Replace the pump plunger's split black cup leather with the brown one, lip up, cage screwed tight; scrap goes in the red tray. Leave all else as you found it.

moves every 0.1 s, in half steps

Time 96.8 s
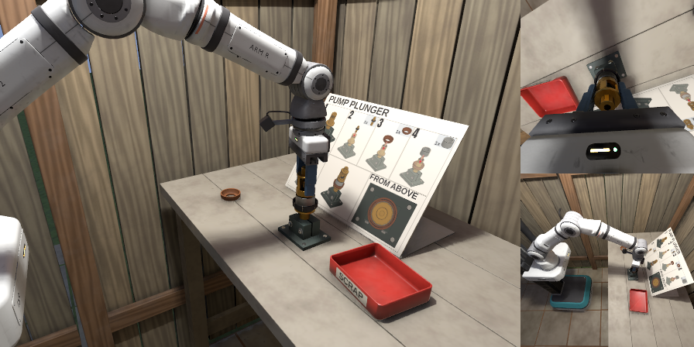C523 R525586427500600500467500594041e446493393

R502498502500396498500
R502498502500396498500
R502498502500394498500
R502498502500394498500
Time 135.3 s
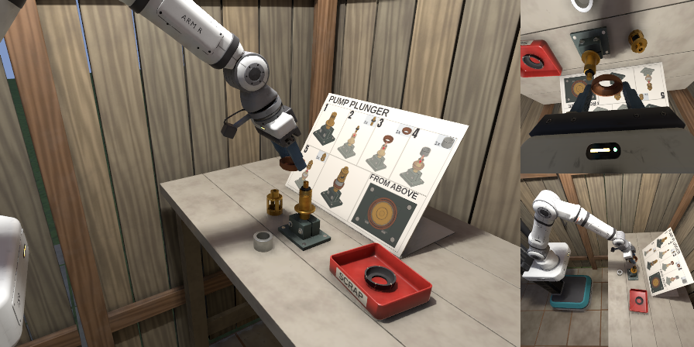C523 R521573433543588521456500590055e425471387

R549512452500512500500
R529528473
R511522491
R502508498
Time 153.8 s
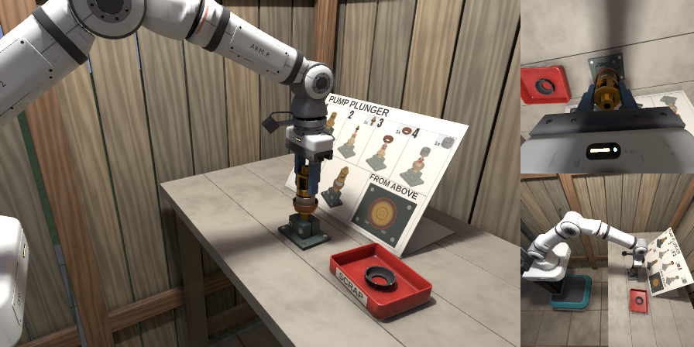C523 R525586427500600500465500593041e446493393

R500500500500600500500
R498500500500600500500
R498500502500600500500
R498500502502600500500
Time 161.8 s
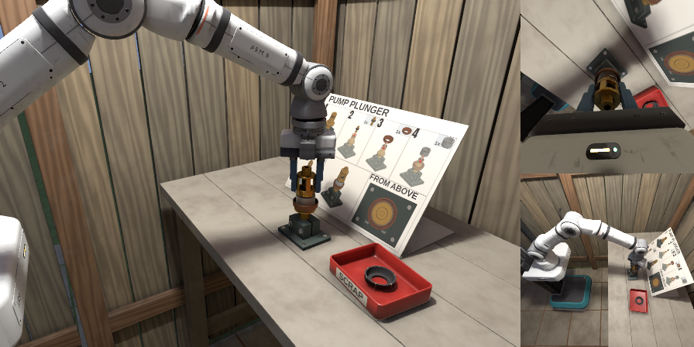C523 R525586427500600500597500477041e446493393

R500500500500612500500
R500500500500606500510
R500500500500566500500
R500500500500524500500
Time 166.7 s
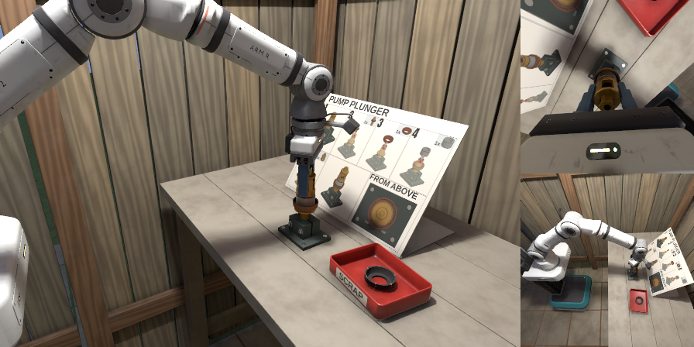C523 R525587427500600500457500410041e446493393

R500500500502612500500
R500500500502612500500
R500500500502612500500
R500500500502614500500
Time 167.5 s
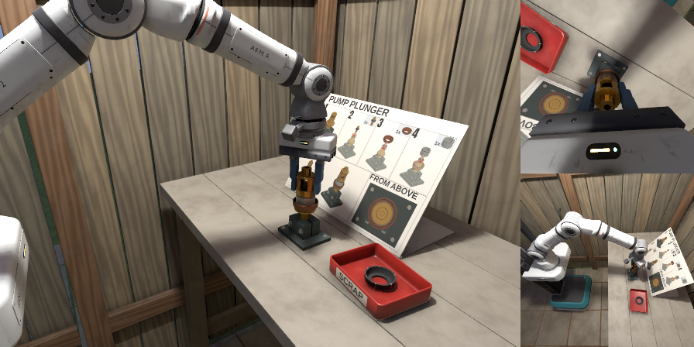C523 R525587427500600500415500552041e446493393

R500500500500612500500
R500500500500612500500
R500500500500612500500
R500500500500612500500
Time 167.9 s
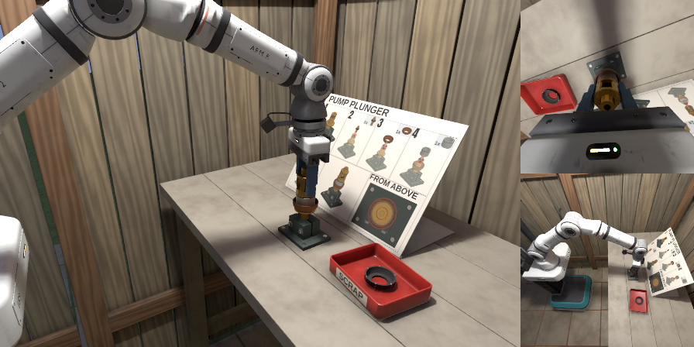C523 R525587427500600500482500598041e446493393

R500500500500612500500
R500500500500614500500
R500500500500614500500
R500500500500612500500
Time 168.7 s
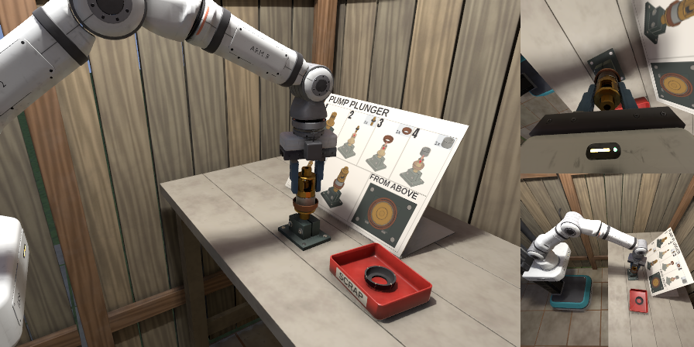C523 R525587427500600500600500508041e446493393

R500500500500612500500
R500500500500612500500
R500500500500614500500
R500500500500606500511
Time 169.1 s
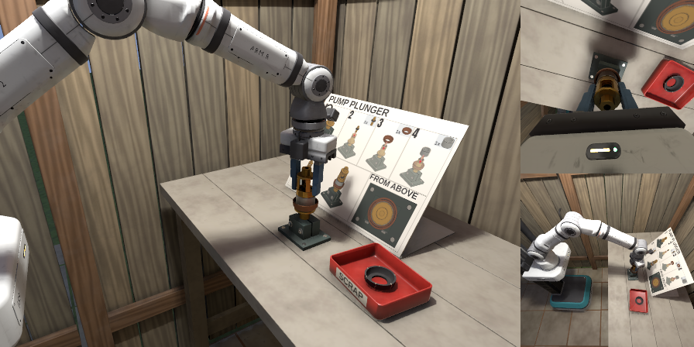C523 R525587427500600500573500431041e446493393

R500500500500566500500
R500498500500524500500
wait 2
R500500500
hold
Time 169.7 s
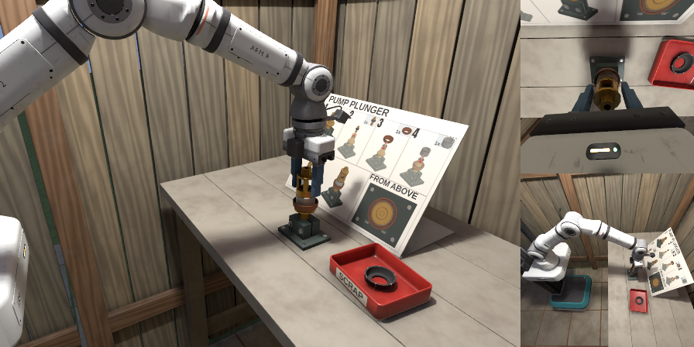C523 R525587427500600500558500419052e446493393

hold
hold
R500500500500456500500
R500500500500410500500
R500500500500392500500
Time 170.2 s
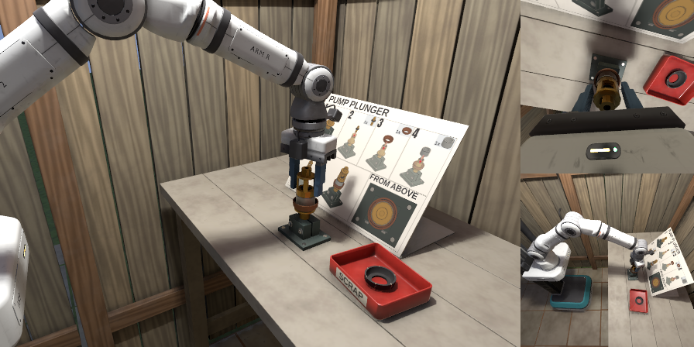C523 R525587428500600500581500441052e446493393

R498498500500392500500
R498498500500392500500
R500500500500392500500
R500500500500392500500
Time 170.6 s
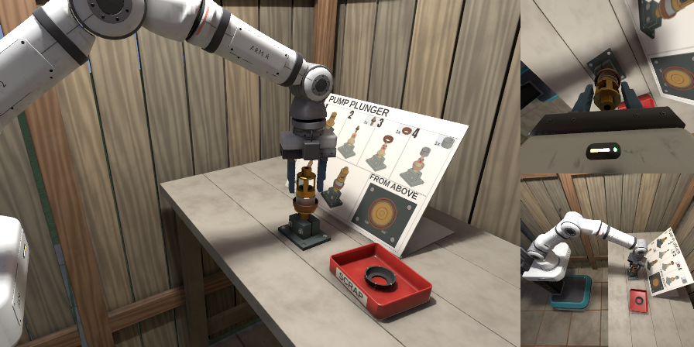C523 R525587428500600500598500518052e446493393

R500500500500392500500
R500498500500392500500
R500500500500392500500
R500500498500392500500
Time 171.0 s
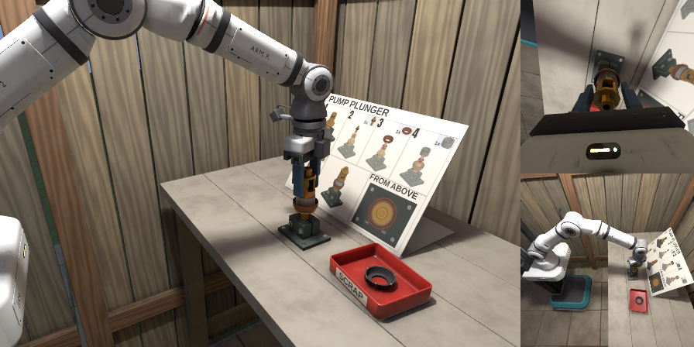C523 R525587428500600500555500583052e446493393

R500500498500392500500
R500498500500392500500
R500498500500392500500
R500500500500392500500
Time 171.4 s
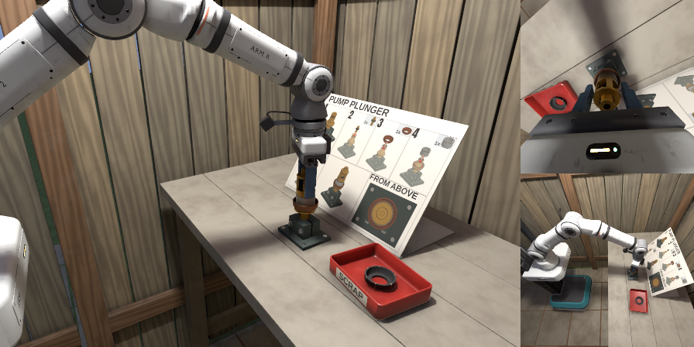C523 R525587428500600500478500598052e446493393

R500500500500392500500
R498500500500392498500
R498500500500392498500
R500498500500392500500
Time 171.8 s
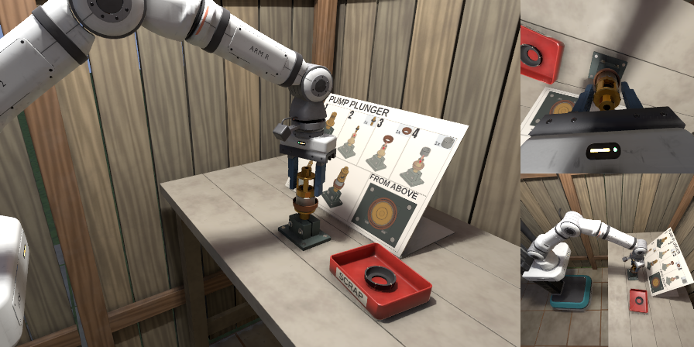C523 R525587428500600500414500552052e446493393

R502498500498392500500
R500500500498392500500
R498500500500392500500
R500500500500392500500
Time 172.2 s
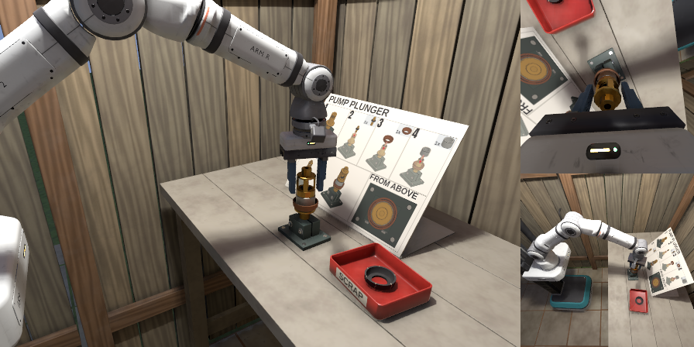C523 R525587428500600500401500484052e446493393

R500500498500400500500
R498500500500436500500
hold
R500498500
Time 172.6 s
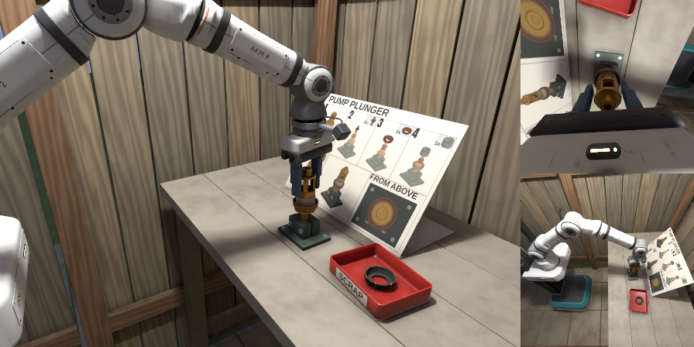C523 R525587428500600500427500432052e446493393

R500498500500500500479
hold
hold
hold
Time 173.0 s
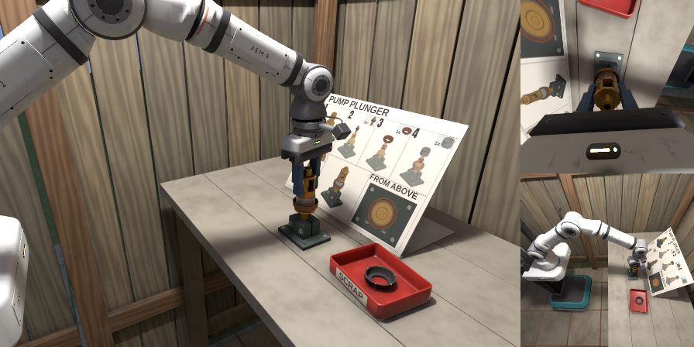C523 R525587427500600500427499432041e446493393

R502500500500508498500
R502500500500546498500
R502500500500586500500
R502500500500604500500
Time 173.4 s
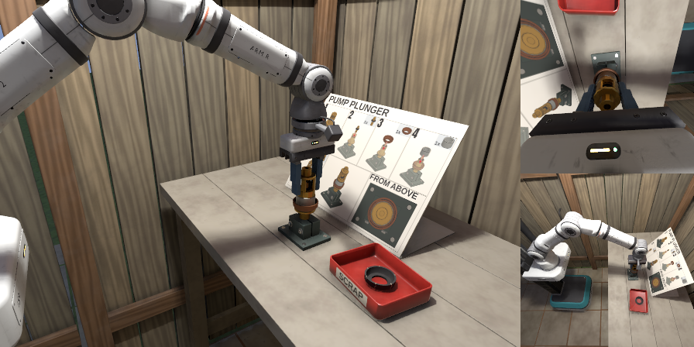C523 R525587428500600500409499459041e446493393

R500500500500608500500
R500500500500610500500
R500500500500610500500
R500500500500610500500
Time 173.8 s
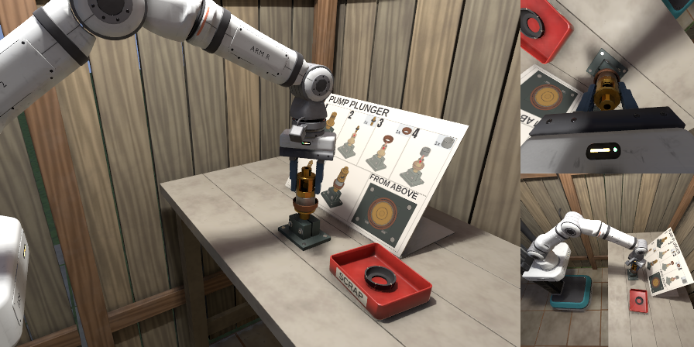C523 R525587428500600500407500538041e446493393

R500500500500610500500
R500500500500608500500
R500500500500608500500
R500500500500610500500
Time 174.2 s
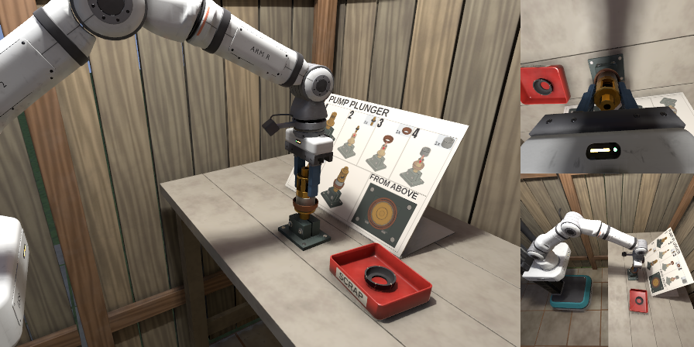C523 R525587427500600500463500593041e446493393

R500500500500610500500
R500500500500608500500
R500500500500608500500
R500500500500610500500
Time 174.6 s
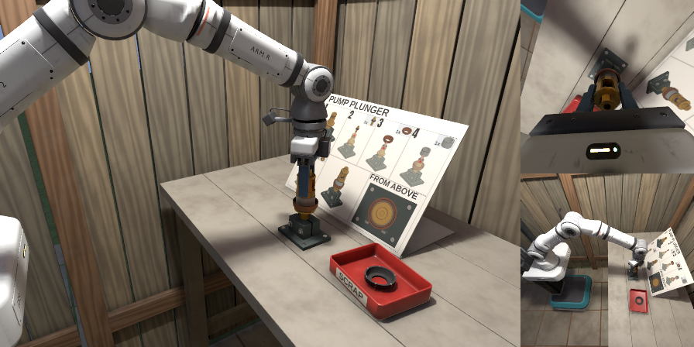C523 R525587427500600500542500591041e446493393

R500500502500610500500
R500500502500608498500
R500500502500606498500
R500500502500594500500
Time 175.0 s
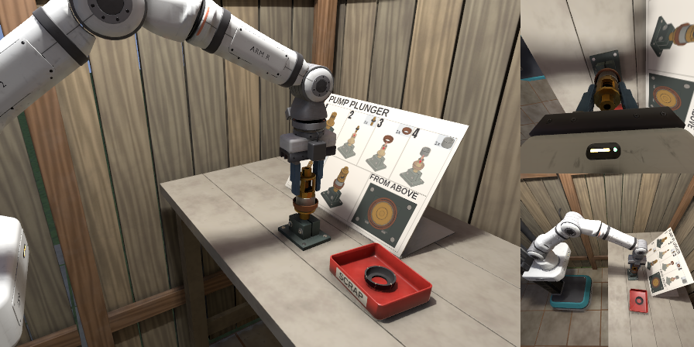C523 R525587427500600500595500532041e446493393

R500500502500582500500
R500500502500576500500
R500500502500576500500
R500500502500576500500
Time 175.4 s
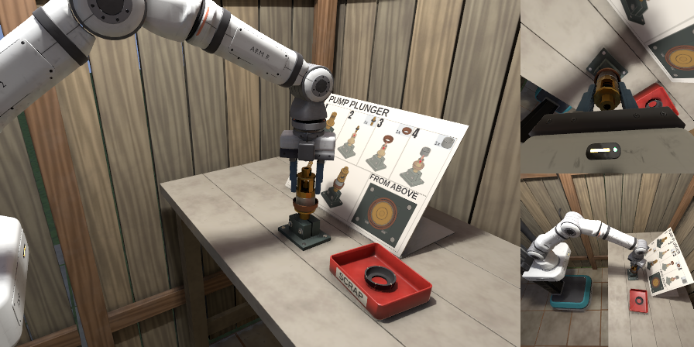C523 R525587427500600500597500474041e446493393

R500500502500570500500
R500500502500544500500
R500500500500518498500
hold
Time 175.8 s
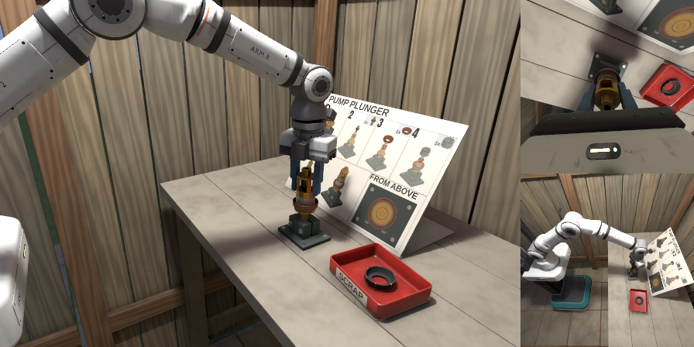C523 R525587427500600500583500445040e446493393

hold
R500498500500502500514
hold
hold
hold
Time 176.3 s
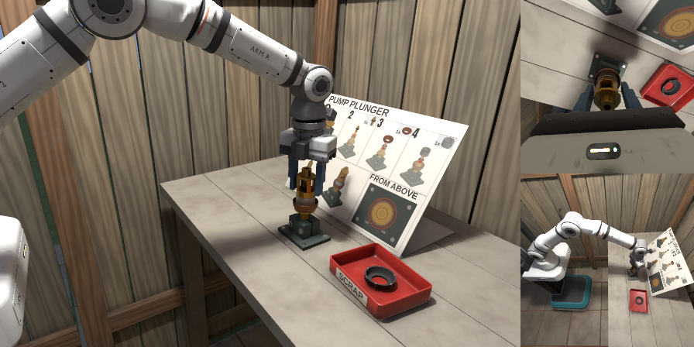C523 R525587428500600500583500444054e446493393

R500500500500502500500
hold
R500496500500500500540
R500476500500500500540
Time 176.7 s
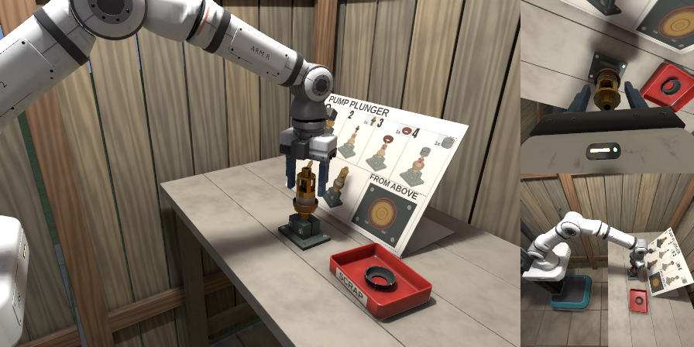C523 R525586428500600500583500444068e446493393

R500452500500500500540
R498430498502500498538
R498420498504500496500
R494422497506500485500
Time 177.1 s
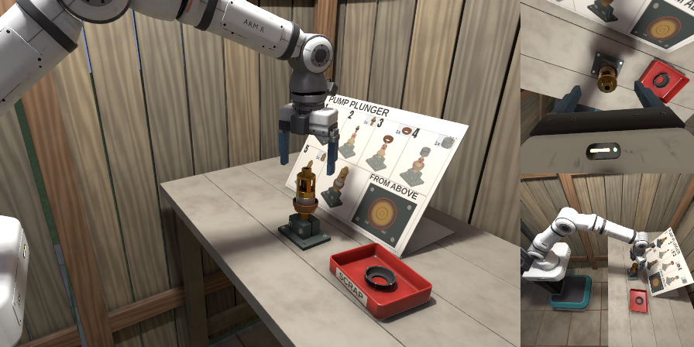C523 R525571427503600502583499444104e442488391

R487434493511500475500
R475444489513500470500
R466452484515500470500
R460460482515500470500
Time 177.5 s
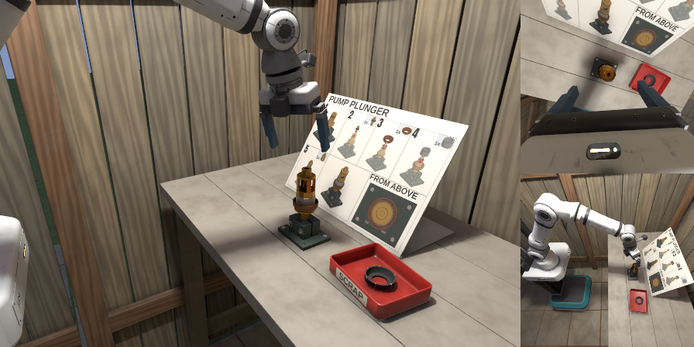C523 R519560425525596511581486443110e427472385

R458464481513500470500
R464472484509500477500
R472482487508500483500
R487494493
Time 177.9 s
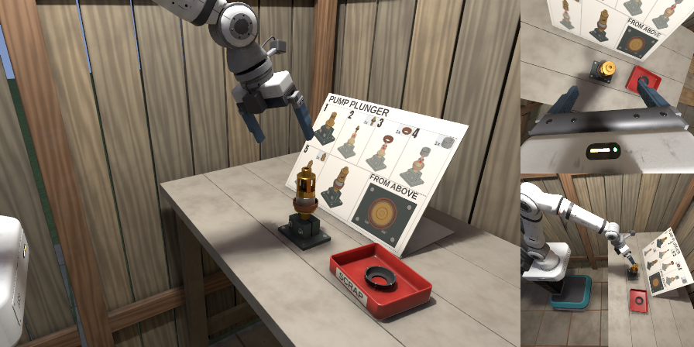C523 R512555422540590517578477442110e413462378

R496498496502500498500
hold
R500500500
hold
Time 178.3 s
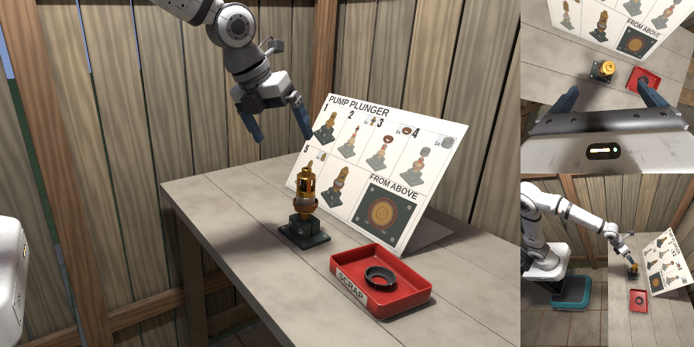C523 R512555422540590518578477441110e412462378

hold
hold
hold
hold
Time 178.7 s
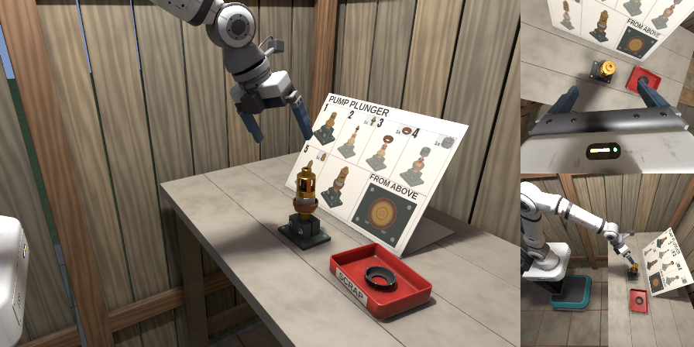C523 R512555422540590518578477441110e412462378

hold
hold
hold
hold
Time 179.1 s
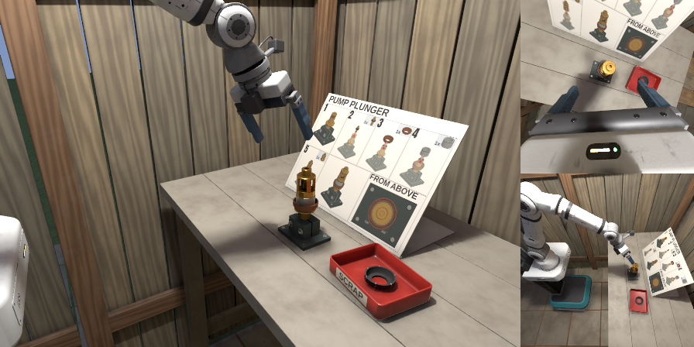C523 R512555422540590518578477441110e412462378

done
